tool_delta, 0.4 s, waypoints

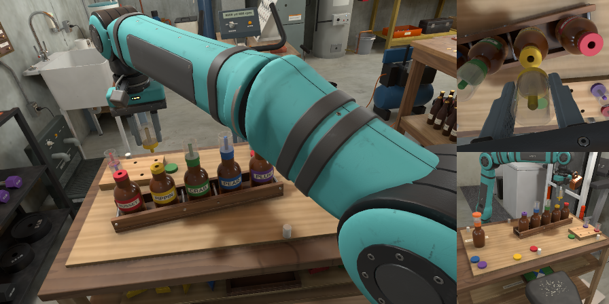R -208 318 551, -1 100 0, -98 0 -22, 34. Camera 553, -5 56 83, 100 8 0

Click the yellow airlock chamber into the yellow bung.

R508499505500500500490
